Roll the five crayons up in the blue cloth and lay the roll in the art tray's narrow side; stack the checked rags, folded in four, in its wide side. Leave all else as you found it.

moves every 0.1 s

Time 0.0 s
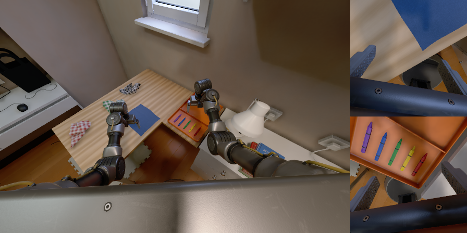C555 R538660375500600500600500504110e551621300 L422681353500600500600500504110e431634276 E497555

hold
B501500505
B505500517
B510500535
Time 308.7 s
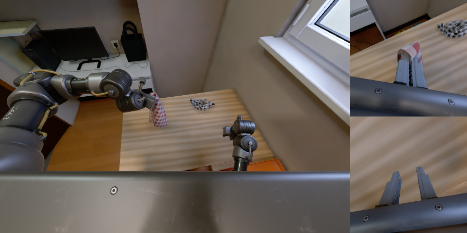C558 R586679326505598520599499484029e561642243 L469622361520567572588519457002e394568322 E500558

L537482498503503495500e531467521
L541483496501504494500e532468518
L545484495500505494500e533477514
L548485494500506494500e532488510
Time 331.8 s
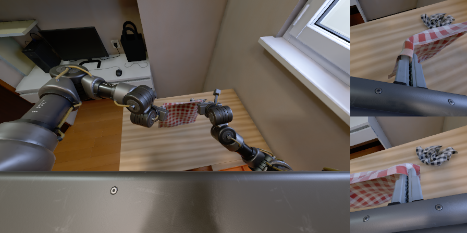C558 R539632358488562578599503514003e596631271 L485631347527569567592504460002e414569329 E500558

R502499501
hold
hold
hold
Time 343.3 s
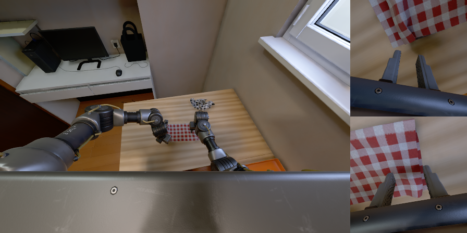C558 R539704345499600502600501503049e555637269 L481696324504600507585500448028e422603315 E500558

R499509507499499501500
R500507505499500501500
R500504502499500500500
hold
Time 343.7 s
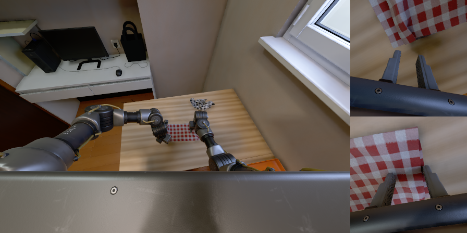C558 R539707347498600500600502503049e553635273 L481696324504600506585500448028e422603315 E500558

hold
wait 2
R501501500
R501502500
R500503500
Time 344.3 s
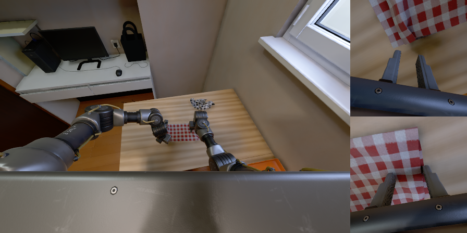C558 R539707347498600500600502504049e553635273 L481696324504600506585500448028e422603315 E500558

R499504500
R500503500
R500502500
R500502500
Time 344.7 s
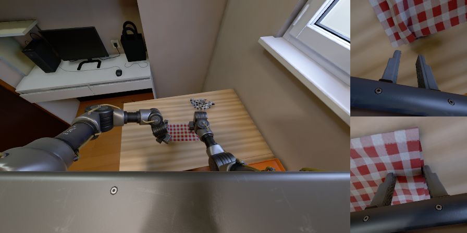C558 R539709347498600500600502504049e553635273 L481696324504600507585500448028e422603315 E500558

R500502500500500500497
hold
R499502500
hold
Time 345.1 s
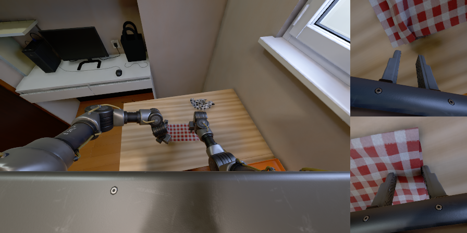C558 R539709347499600500600501504047e553635274 L481696324504600507585500448028e422603315 E500558

hold
hold
R499502500500500501497
hold
R498502499500500500496
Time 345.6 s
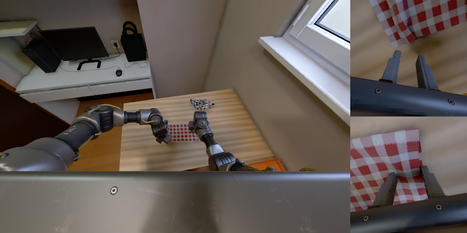C558 R539709347498600500600502503044e553635274 L481696324504600507585500448028e422603315 E500558

R496502499
R496502499500500500496
R496502499
R496502499500500501496
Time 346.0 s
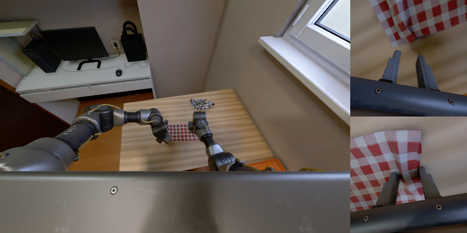C558 R538709347499600500600501503036e552635274 L481696324504600507585500448028e422603315 E500558

R496502499
hold
hold
R498502499500500500497
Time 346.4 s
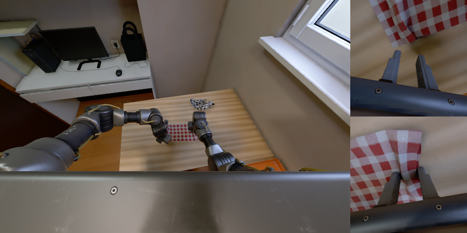C558 R537709347498600500600502503032e552635273 L481696324504600507585500448028e422603315 E500558

hold
hold
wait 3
R498502500499500500496
hold
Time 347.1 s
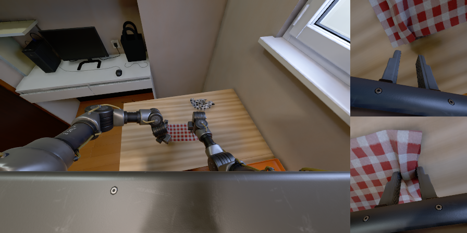C558 R537709347499600500600501503029e552635274 L481696324504600507585500448028e422603315 E500558

R497502499500499501500
R496502499500499501496
R496502499
R496502499500500500496
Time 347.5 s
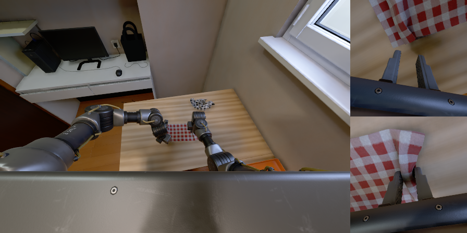C558 R536709347498600500600502504022e551635274 L481696324504600507585500448028e422603315 E500558

R496502499
R495501499500500501496
R495502499
R496502500500500501496
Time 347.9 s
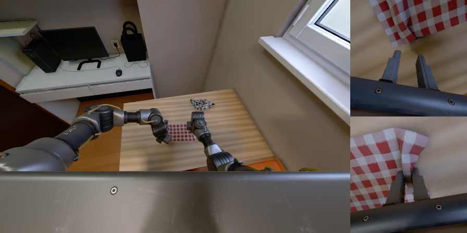C558 R534709347498600500600502503014e551635274 L481696324504600507585500448028e422603315 E500558

R496501500
R497502499500500500497
R497502499
R498502499500500500497
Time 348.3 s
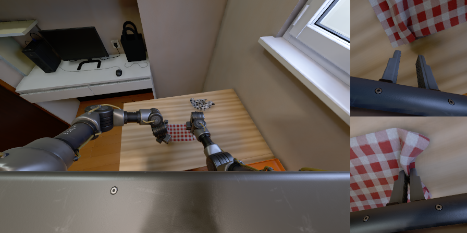C558 R533709347497600500600503503006e550634274 L481696324504600507585500448028e422603315 E500558

hold
hold
R499498499
R499495499
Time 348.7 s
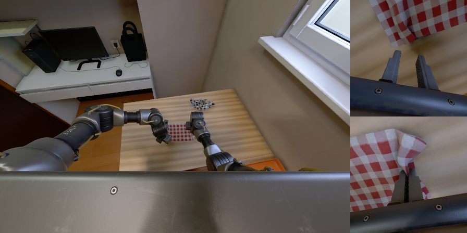C558 R533709347498600500600502503003e550635273 L481696324504600507585500448028e422603315 E500558

R500489500500500500506
R501484500500500499500
R502475501501501499500
R502470501502502500500
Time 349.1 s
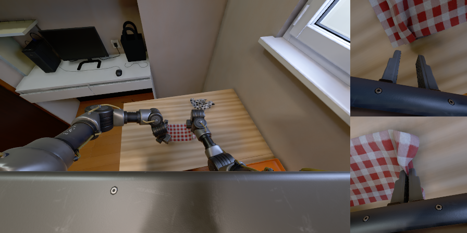C558 R533700347498600502600502503003e552635272 L481696324504600506585500448028e422603315 E500558

R502469501503502501500
R502474501503502501500
R501484501
hold
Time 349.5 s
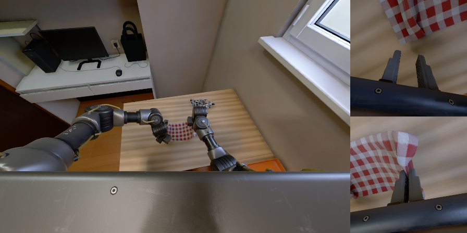C558 R534691347497600505600503500003e555636270 L481696324504600507585500448028e422603315 E500558

hold
hold
hold
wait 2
R503490501503502501500
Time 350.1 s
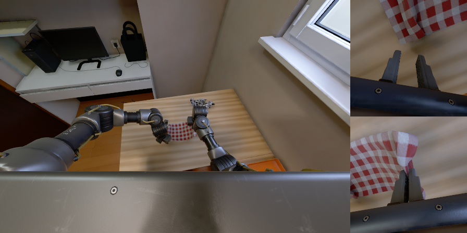C558 R534691347497600505600503500003e555636270 L481696324504600506585500448028e422603315 E500558

R506479503506504501500
R512464505508506502500
R515455506510506502500
R518452507511506502500
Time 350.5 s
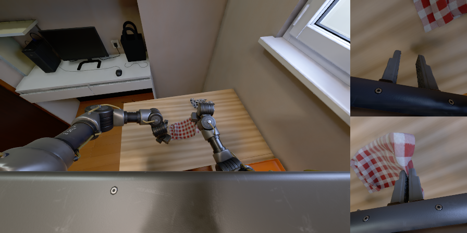C558 R539676349495598518600506493003e561638268 L481696324504600506585500448028e422603315 E500558

R520454508510507502500
R522459509509510503500
R524464510509513504500
R527468510509514504500
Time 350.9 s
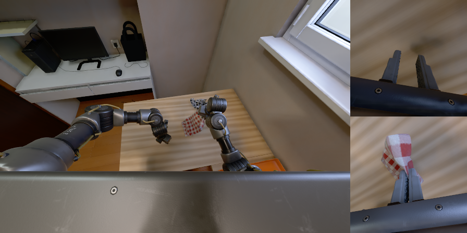C558 R548660353495595531597512479003e569638268 L481696324504600506585500448028e422603315 E500558

R530469511509515504500
R532470511509516504500
R533474512509516504500
R534479512509516503500
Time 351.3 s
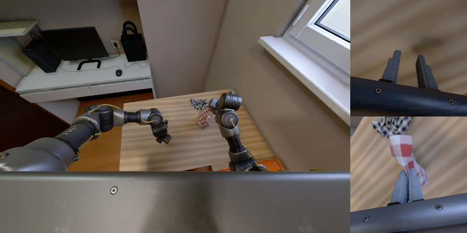C558 R561648358498590544589521461003e576637269 L481696324504600506585500448028e422603315 E500558

R533484512509516503500
R533489511507515504500
R533493510504515504500
R534495510502515504500
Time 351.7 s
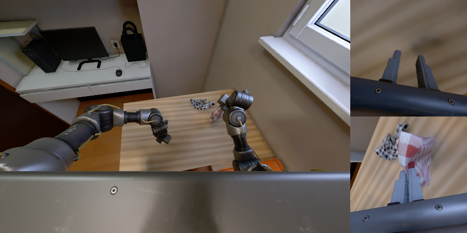C558 R575644362504586551578530445003e579636270 L481696324504600507585500448028e422603315 E500558

R535496510502516504500
R535497510502515504500
R534497510502515504500
R534496509503515504500
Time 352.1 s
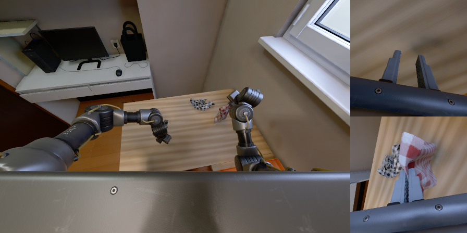C558 R589643366509585552562536431003e581635273 L481696324504600506585500448028e422603315 E500558

R533497508503515504500
R533498507502514504500
R531499507502513504500
R531499507502511505500
